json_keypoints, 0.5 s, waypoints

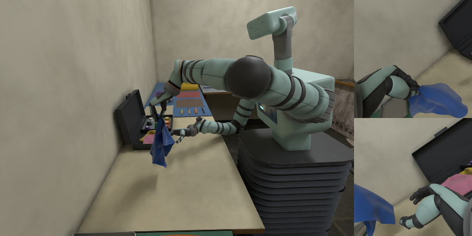R 539 -23 107, 43 89 -17, 90 -43 0, 43, tips 13 12 105, 18 67 106, 3 67 105. L 576 115 278, 0 0 -100, -99 -17 0, 0, tips 11 -37 104, 18 -42 106, 3 -42 107. Base. Camera 491 771 548, 2 -93 -38, -100 -1 -4
{"right": {"points": [487.6, -129.5, 128.0, 510.6, -9.4, 107.4, 567.0, -36.5, 107.3], "thumb": [12.7, 11.8, 104.7], "index": [18.0, 67.0, 105.9], "middle": [3.1, 66.7, 105.4]}, "left": {"points": [576.3, 114.4, 397.7, 566.2, 113.2, 277.8, 586.0, 116.5, 277.7], "thumb": [10.8, -37.1, 103.8], "index": [18.4, -42.2, 105.5], "middle": [2.5, -41.9, 107.2]}, "base": [0.0, 0.0, 0.000]}

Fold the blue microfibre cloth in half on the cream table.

{"right": {"points": [487.7, -123.3, 125.6, 536.5, -11.2, 104.9, 585.5, -50.0, 104.7], "thumb": [12.1, 12.0, 104.7], "index": [18.4, 67.1, 105.9]}, "left": {"points": [616.3, 92.9, 397.7, 606.9, 90.1, 277.7, 626.3, 95.0, 277.7], "thumb": [19.2, -74.0, 78.0], "index": [14.5, -14.3, 87.8], "middle": [5.4, -23.5, 95.2]}, "base": [0.1, 0.0, 0.000]}
